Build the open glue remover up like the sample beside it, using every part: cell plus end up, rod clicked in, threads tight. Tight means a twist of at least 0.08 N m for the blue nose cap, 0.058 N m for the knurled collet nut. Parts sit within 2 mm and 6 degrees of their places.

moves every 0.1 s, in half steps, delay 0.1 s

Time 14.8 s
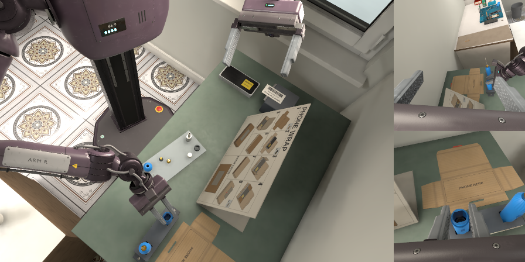C565 R501714272553566446429500430028e388644300 L538604330473542414421541545110e577620445

R515470555501480502500
R528500594503464505500
R537518615503456503500
R537528621501454502504
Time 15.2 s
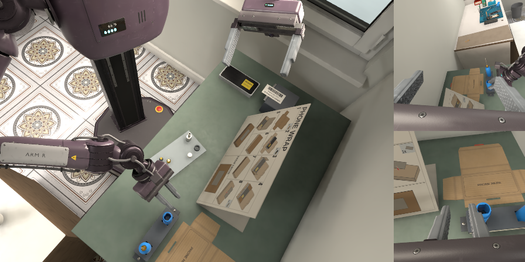C565 R505710286561567458443499418032e387643299 L537604330473542414421541545110e577620445

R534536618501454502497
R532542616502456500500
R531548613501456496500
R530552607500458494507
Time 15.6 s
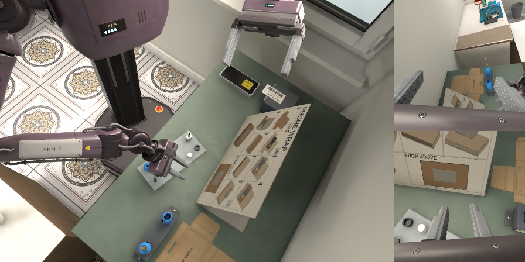C565 R514719312571568481474500403032e393647300 L538604330473542414421541545110e577620445

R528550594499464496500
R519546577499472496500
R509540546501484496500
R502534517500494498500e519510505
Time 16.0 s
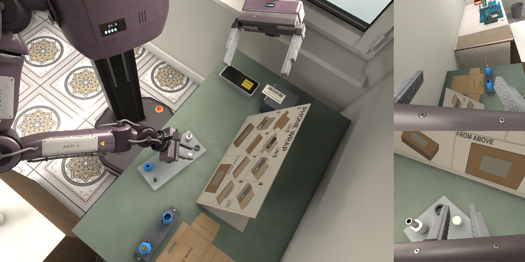C565 R519730331575566499499500400029e401654302 L538604330473542414421541545110e577620445

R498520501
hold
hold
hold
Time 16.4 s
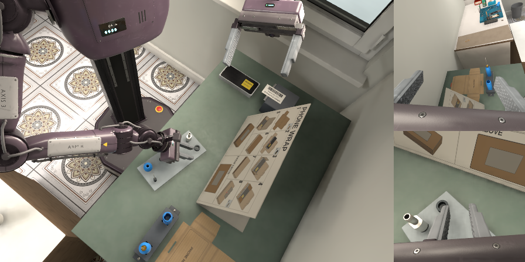C565 R519734331576565500500500400029e403655303 L538604330473542414421541545110e577620445

hold
R476488504500512502500
R450478510501526502500
R426480514501536502500
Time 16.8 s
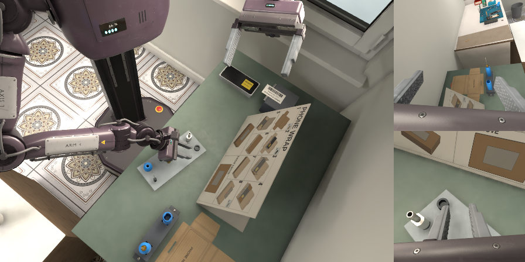C565 R516732332575566495494500400029e401655303 L538604330473542414421541545110e577620445

R420488515500542502500
R444508508500528500500
R476526504500510500500
R496520499
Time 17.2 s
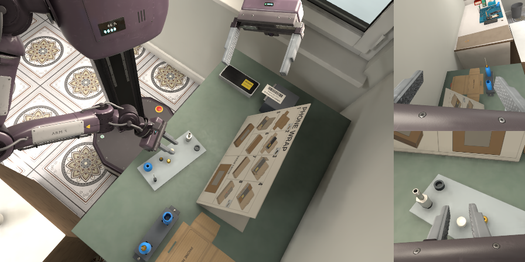C565 R503731334571567479472500404029e392657308 L537604331473542413421541545110e577620445

R500508500
hold
hold
hold
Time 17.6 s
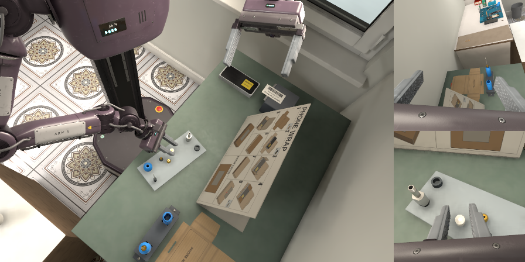C565 R503734334571567479471500404029e393659309 L538604330473542414421541545110e577620445

R498498501
R496504501
R493512502
R493516504
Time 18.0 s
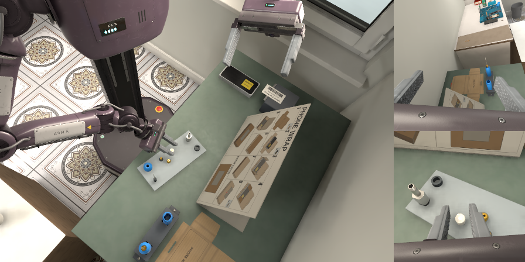C565 R503735334571567479471500404029e393659309 L538604330473542414421541545110e577620445

R495516503
R498512501
hold
hold
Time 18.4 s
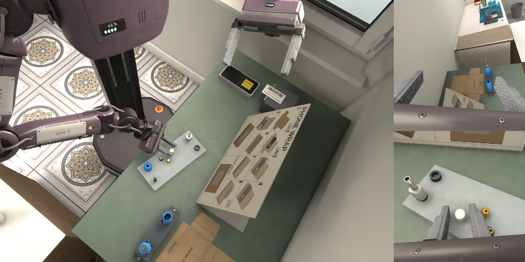C565 R502738334571567479471500404029e393660310 L538604330473542414421541545110e577620445

R498500500500500500481
hold
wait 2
R498498501
hold
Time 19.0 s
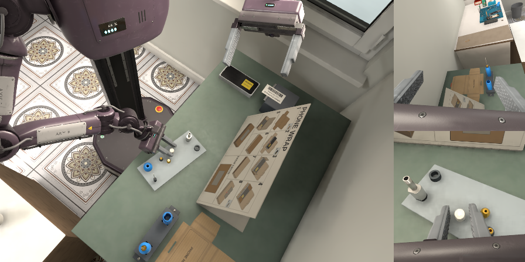C565 R502738334571567479471500404022e393660310 L538604330473542414421541545110e577620445

hold
hold
R498498501500500500494
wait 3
R499474496
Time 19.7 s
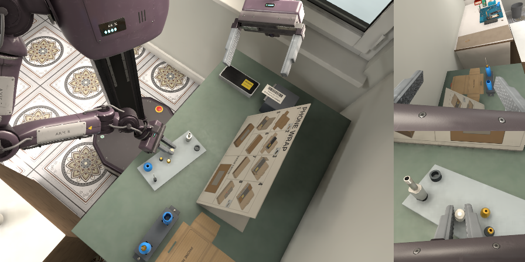C565 R502738335571567479471500404015e393660310 L538604330473542414421541545110e577620445

R498448485498502500500
R498442450500512500500
R497448415502522500500
R497452392501526502500
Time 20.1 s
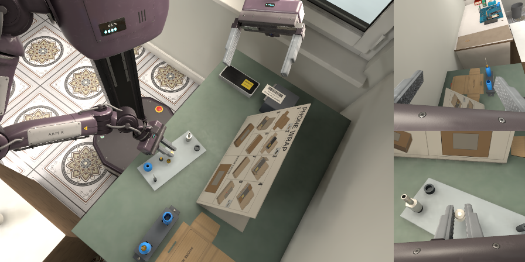C565 R502728327569567474465500406015e390656307 L538604331473542413421541545110e577620445

R495454383500526502500
R495454381500526500500
R495454381500528500500
R495454383500528500500
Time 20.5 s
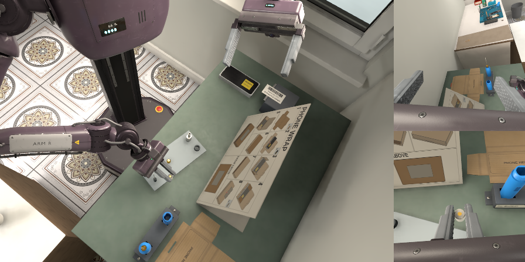C565 R502718301562568461447500415015e385649304 L538604330473542414421541545110e577620445

R494454385498526500500
R496460394498524500500
R496472410498522500500
R497498446498514500500
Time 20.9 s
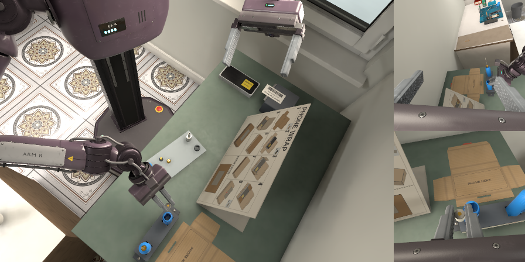C565 R501710279555568451433500426015e385645301 L538604330473542414421541545110e577620445

R499520481
R498518500
hold
hold
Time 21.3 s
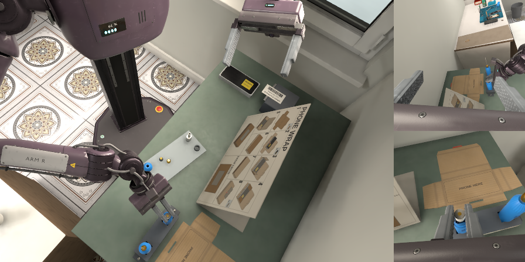C565 R501712272552567447429499430015e387645301 L538604330473542414421541545110e577620445

hold
R498500501
R498504501
R498506501
R500508502
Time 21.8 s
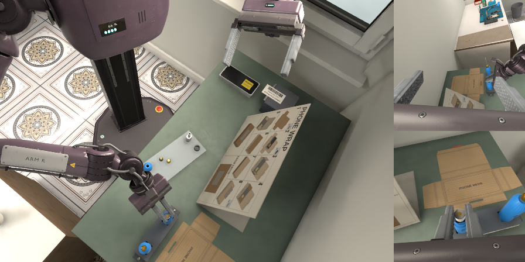C565 R501712272552567447429499430015e387646301 L538604330473542414421541545110e577620445

R498508500
R498508500
R500506502
hold
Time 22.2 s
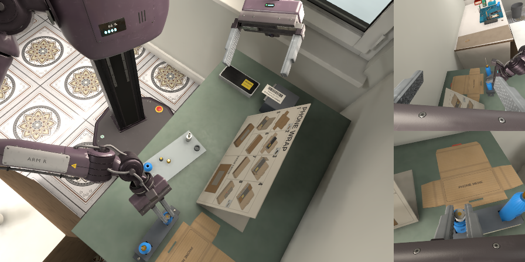C565 R501714271552567447429499430015e387646301 L538604330473542414421541545110e577620445

R498500501
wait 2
R500498502500500498515
R500498502500500498513
hold
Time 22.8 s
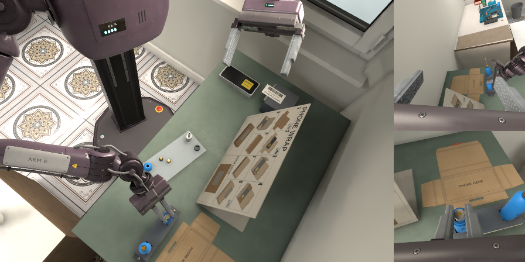C565 R501715272552567447429500430015e387646301 L538604330473542414421541545110e577620445

hold
hold
hold
hold
hold
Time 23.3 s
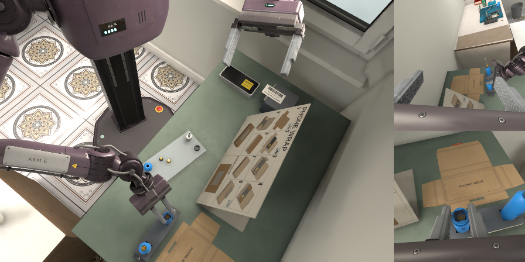C565 R501715272552567447429500430028e387646301 L538604330473542414421541545110e577620445

hold
hold
R499474506
R502454517500498500497
R511468554500492500507
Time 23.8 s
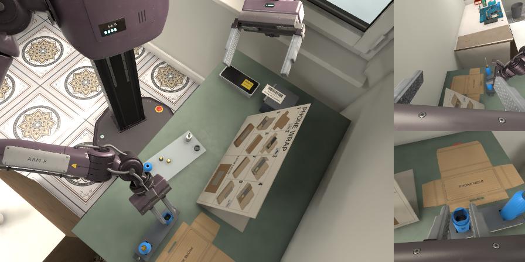C565 R501713272552567447429500430028e387646301 L538604330473542414421541545110e577620445

R517496593500486502500
R524512616500484502500
R525516620500484500500
R525516620500482498500e537518499
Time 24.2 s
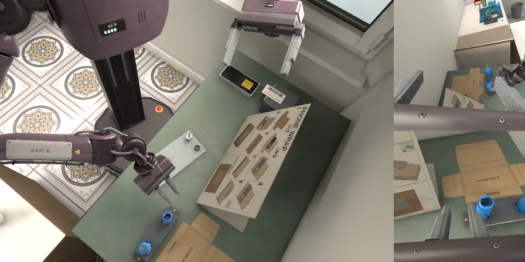C565 R504710286555567451434499425025e388647302 L537604330473542414421541545110e577620445

R525516620500482498500e546518497
R527518620500482498500
R525518622500482498500
R525516620498482500500
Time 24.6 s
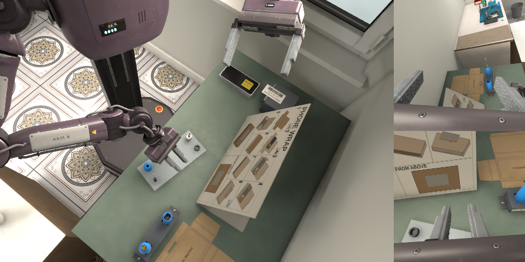C565 R511714316563567460446500416025e398652302 L538604330473542414421541545110e577620445

R523516619498482500500
R520518606499484498500
R515522586499488498500
R509528552
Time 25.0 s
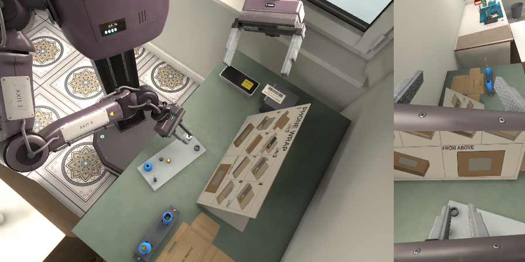C565 R516718341568566468458500409025e415657304 L538604331473542414421541545110e577620445

R501530521
R497518503
hold
hold
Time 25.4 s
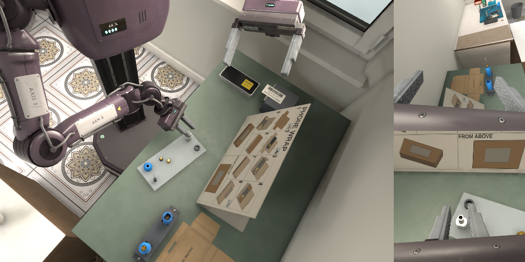C565 R518724348569566470460500408025e421659307 L538604330473542414421541545110e577620445

hold
R498516501
R496530501
R496532501
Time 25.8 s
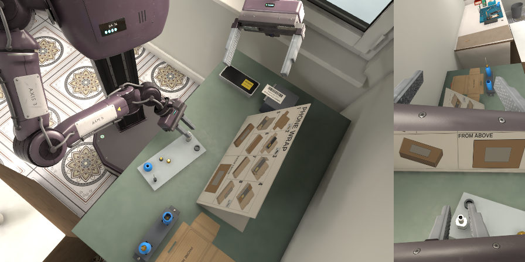C565 R518724348569566470460500408025e421660307 L538604330473542414421541545110e577620445

R496526501500498500500
R498516501
hold
hold
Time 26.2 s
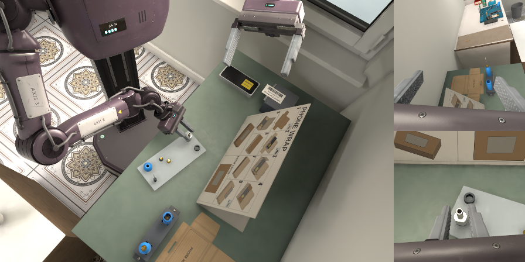C565 R518731348569566470461500408025e421662309 L538604330473542414421541545110e577620445

R496498499500500500481
R496498499
hold
hold
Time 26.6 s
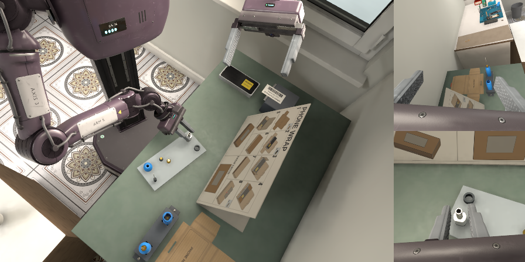C565 R518731348569566470461500408020e421661309 L538604330473542414421541545110e577620445

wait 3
R498498501500500500497
hold
hold
R497472497
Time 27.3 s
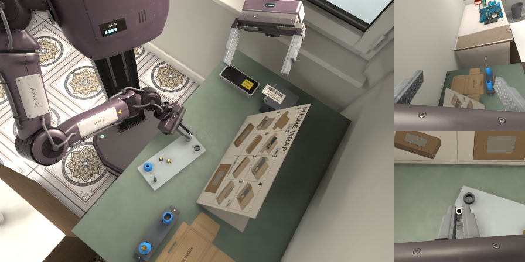C565 R518731348569566470461500408009e421661309 L538604330473542414421541545110e577620445

R493448486
R486446449
R480454410500498498500
R475458388
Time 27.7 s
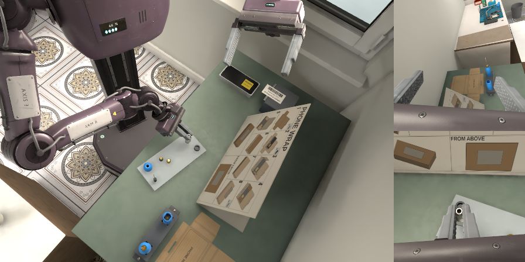C565 R516722340569566470461500408009e416657305 L538604331473542413421541545110e577620445

R472460383500496500500
R471462385
R471462385500496500500
R472462383
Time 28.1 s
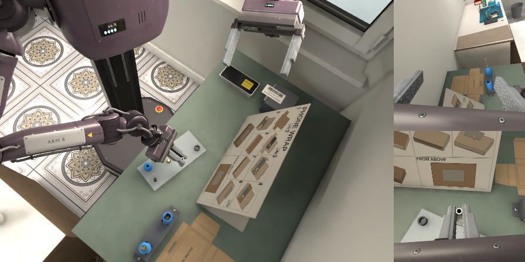C565 R510713314570566472463500407009e396646298 L537604330473542414421541545110e577620445

R472462383500498500500
R472462383500496500500
R474464384
R475468395500498500500
